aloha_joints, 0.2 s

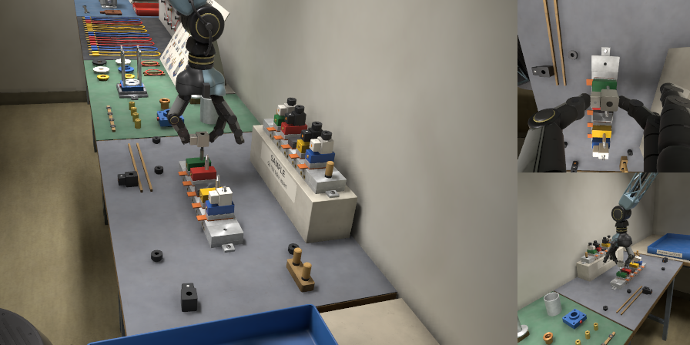R joints 27 34 5 109 -4 37 3, 639 -247 139, 1 0 -100, 92 -39 1, 42, tips 0 -33 175, 30 103 173, 0 32 178, -30 97 176. Torso joints 530. Camera -73 -1199 681, 62 63 -47, 74 -66 9
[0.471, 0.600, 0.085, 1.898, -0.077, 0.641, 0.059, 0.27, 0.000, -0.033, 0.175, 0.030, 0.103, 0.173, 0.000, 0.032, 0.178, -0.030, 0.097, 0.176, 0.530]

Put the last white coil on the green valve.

[0.471, 0.608, 0.084, 1.900, -0.078, 0.631, 0.058, 0.18, 0.000, -0.015, 0.171, 0.030, 0.102, 0.174, 0.000, 0.005, 0.169, -0.030, 0.098, 0.175, 0.530]
